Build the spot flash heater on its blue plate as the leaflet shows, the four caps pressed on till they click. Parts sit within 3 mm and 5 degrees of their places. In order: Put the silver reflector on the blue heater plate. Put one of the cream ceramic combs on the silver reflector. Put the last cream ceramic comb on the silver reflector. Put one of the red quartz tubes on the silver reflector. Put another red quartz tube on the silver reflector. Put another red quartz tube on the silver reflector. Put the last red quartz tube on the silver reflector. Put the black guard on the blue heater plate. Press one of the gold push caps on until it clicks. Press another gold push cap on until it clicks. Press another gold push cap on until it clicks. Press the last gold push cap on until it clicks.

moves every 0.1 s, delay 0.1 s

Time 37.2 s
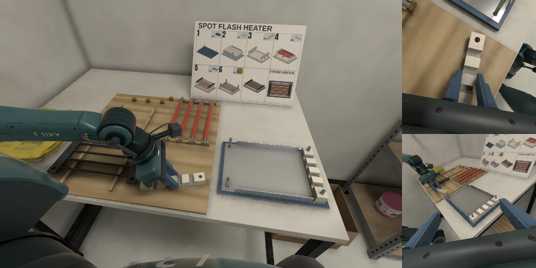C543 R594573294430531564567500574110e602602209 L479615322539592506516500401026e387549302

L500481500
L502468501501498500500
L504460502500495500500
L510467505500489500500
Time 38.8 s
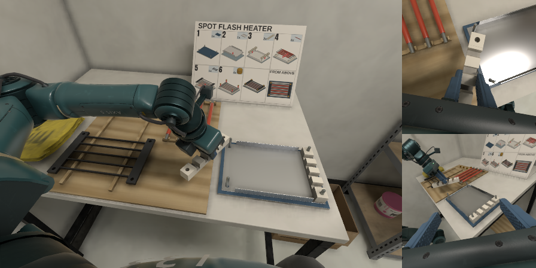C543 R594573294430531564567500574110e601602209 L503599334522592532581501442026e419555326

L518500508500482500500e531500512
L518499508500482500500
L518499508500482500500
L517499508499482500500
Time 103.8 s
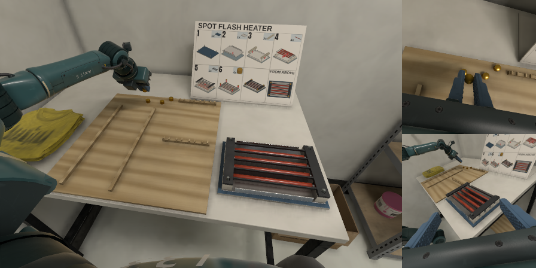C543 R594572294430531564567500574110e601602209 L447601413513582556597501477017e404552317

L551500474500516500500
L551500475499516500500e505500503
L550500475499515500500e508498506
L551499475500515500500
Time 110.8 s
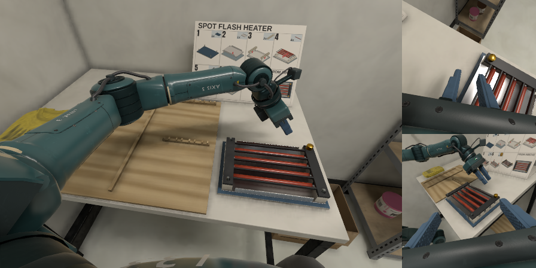C543 R594572294430531564567500574110e601602209 L554600361556582512522500402030e453558331

L451501529500485500500
L451500528500485500500
L451500528499485500500
L451500529499484500500
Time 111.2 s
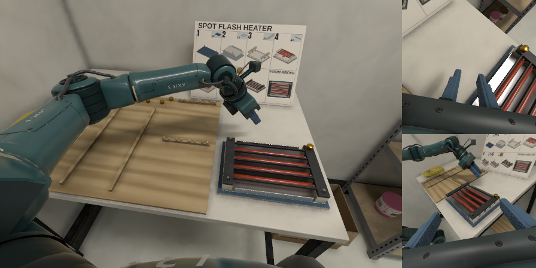C543 R594572294430531564567500574110e602602209 L532601373552582524543500410030e436557330

L451500529500484501500
L451501528500485501500
L450501528500485500500
L450501528500484500500e474493492
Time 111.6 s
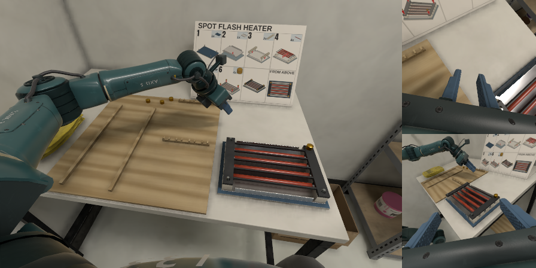C543 R594572294430531564567500574110e601602209 L511601385545582535562500422030e423556327

L450500528500484500500
L450499528500484500500
L450500528500485500500
L449501528500485500500
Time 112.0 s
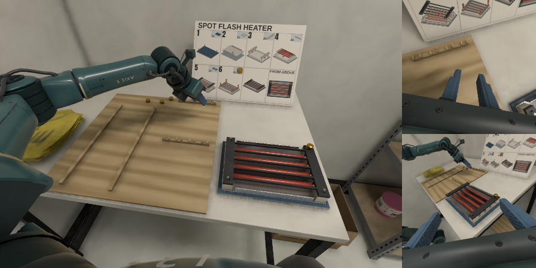C543 R594572294430531564567500574110e602602209 L490600396535582545579500438030e414554323

L449501528499484500500
L450500528500484500500
L450500528500485501500
L449501527500484501500
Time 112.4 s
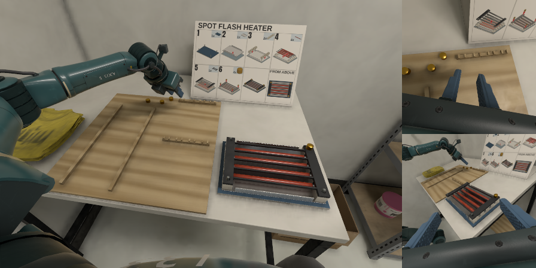C543 R594572294430531564567500574110e602602209 L468600408524582551591500458030e409553321

L450501527500484500500
L451502526500485500500
L453504525500486500500
L463509519500489500500e503498502
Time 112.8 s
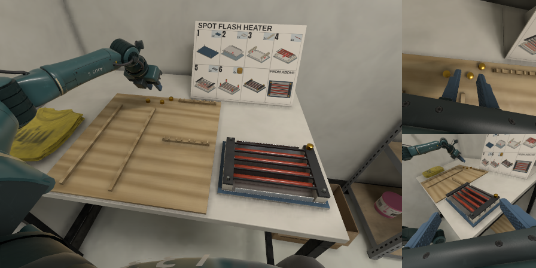C543 R594572294430531564567500574110e602602209 L447601418512582555598500479030e409553321

L480515511500493500500
L494515504
hold
hold
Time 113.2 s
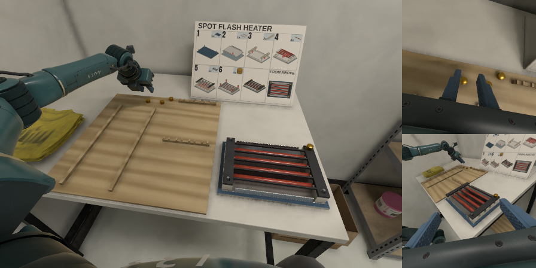C543 R594573294430531564567500574110e601602209 L442607421509583556599500485030e410554321

hold
L498508500
L497517500
L497521499
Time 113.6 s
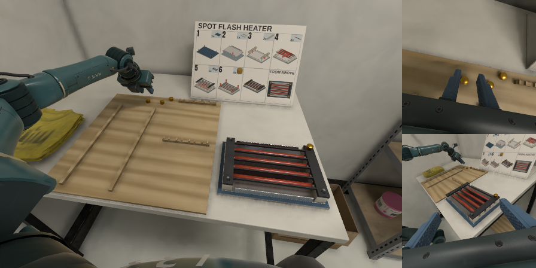C543 R594573294430531564567500574110e601602209 L441610421509582556599500485030e410555321

L499519499
L500517499
L500515500
L500509500
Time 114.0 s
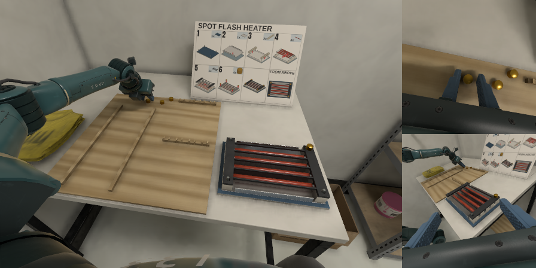C543 R594573294430531564567500574110e601602209 L440617421509582556599500485030e411558321

hold
hold
L500502500500499500470
hold
hold
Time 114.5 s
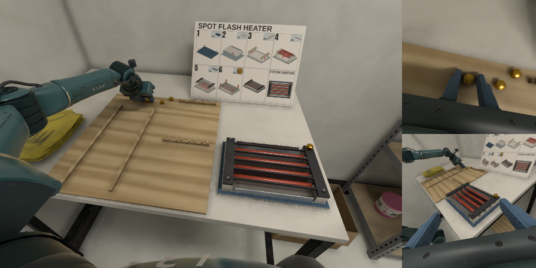C543 R594573294430531564567500574110e601602209 L440617421508582557599500486021e411558321

hold
hold
hold
L501492500
L502481499499501500500
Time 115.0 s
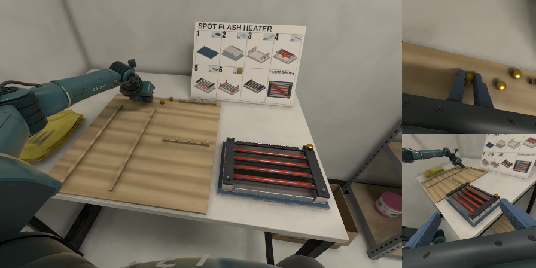C543 R594573294430531564567500574110e601602209 L440617421508582556599500486017e411558321

L504465497500502500500
L509458493500503500500
L521464483500507500500
L534478472500511500500
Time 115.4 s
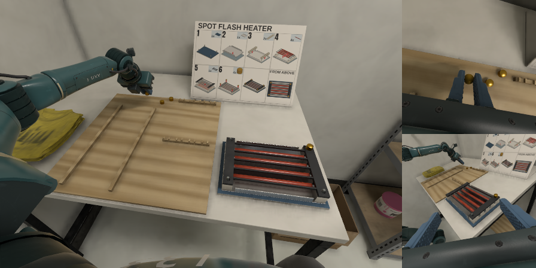C543 R594573294430531564567500574110e601602209 L443603419510582556598500482017e407552320

L541491466500513500500
L544497464500514500500
L545501463500514500500
L545501463500514500500
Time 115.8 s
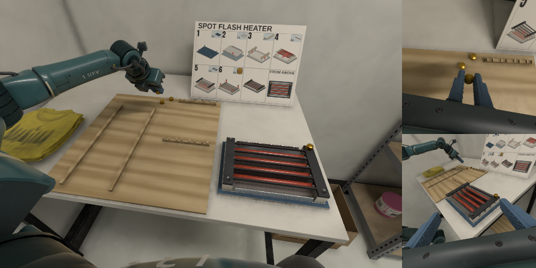C543 R594573294430531564567500574110e601602209 L461599405520582553593500464017e403552317

L545500463499515500500e501498501
L545500463499515500500
L544500463500514500500
L544501463500514500500
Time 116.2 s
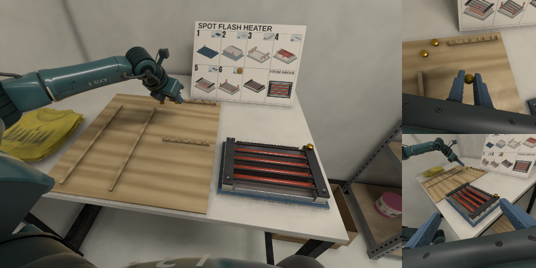C543 R594573294430531564567500574110e601602209 L480600389531583547584500445017e405552318

L544500463500514500500
L544500463500514500500
L544500463499515500500
L544500463499515500500
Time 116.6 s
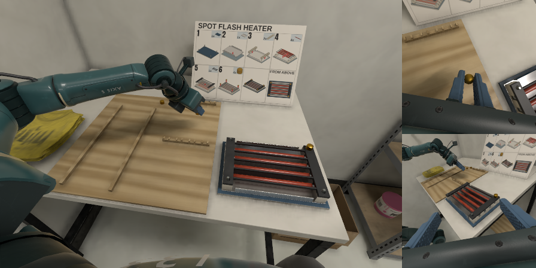C543 R594573294430531564567500574110e601602209 L499600374540583540571501429017e411554322

L544499463500514500500e521502511
L543500463500514500500e523502511
L543499463500514500500e527503511
L543500462500514500500e531503511
